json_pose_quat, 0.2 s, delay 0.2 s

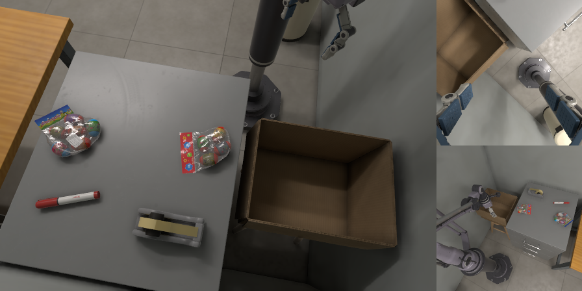R 235 280 947, 12 1 -99, 0 -100 -1, 106. Camera 598 475 1357, -21 -25 -95, -82 58 3
{"arm": {"position": [0.235, 0.280, 0.947], "rotation": [0.007, -0.998, -0.001, -0.058], "gripper": 0.106}}

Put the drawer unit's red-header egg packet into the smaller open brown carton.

{"arm": {"position": [0.313, 0.296, 0.923], "rotation": [-0.008, -0.985, 0.026, -0.169]}}
